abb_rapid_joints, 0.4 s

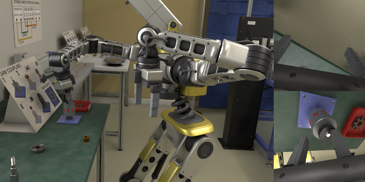R joints 99 33 -103 88 -79 101 50, 443 -197 904, -23 -23 -95, 9 -97 21, 45. L joints 8 108 15 124 118 -98 37, 294 349 1043, 0 0 -100, 0 100 0, 110. Torso joints 350. Base. Camera 623 1090 1322, -36 -89 -28, -93 36 5
T_ROB_R: MoveAbsJ [98.7,33.3,-103.0,88.5,-79.4,100.7,49.9], vmax, fine, tool0;
T_ROB_R: g_MoveTo 45.3;
T_ROB_L: MoveAbsJ [7.5,107.7,15.2,123.6,117.6,-98.3,36.9], vmax, fine, tool0;
T_ROB_L: g_MoveTo 110.0;
Set_torso [350.4];
Set_base [0.0,0.0,0.0];

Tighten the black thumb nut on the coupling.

T_ROB_R: MoveAbsJ [98.3,35.4,-103.4,91.1,-79.6,100.3,50.6], vmax, fine, tool0;
T_ROB_R: g_MoveTo 45.6;
T_ROB_L: MoveAbsJ [7.3,108.0,15.4,123.6,117.7,-98.2,36.9], vmax, fine, tool0;
Set_base [-0.1,0.0,0.0];
